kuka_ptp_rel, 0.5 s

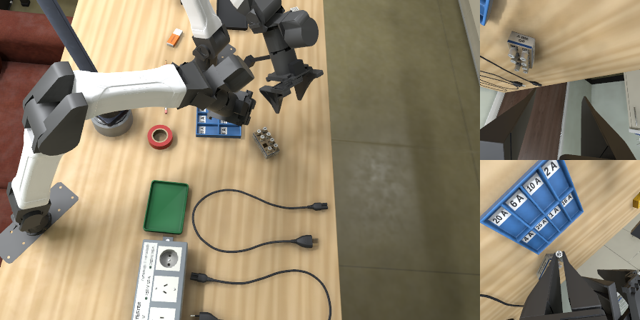R joints 66 28 85 33 88 52, 230 180 84, 20 53 -82, -30 84 46, 9. L joints -3 -29 141 26 77 -14, 333 286 93, 67 -19 -72, 27 96 -1, 70. Camera 526 -283 942, -20 39 -90, 78 61 9

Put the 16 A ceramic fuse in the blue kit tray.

R: PTP_REL {A1 11.06, A2 9.00, A3 -9.35, A4 -1.20, A5 11.76, A6 -11.66}
R: GRIP(4.8)
L: PTP_REL {A1 -14.10, A2 6.87, A3 -7.43, A4 1.22, A5 -1.48, A6 -2.20}
L: GRIP(74.6)
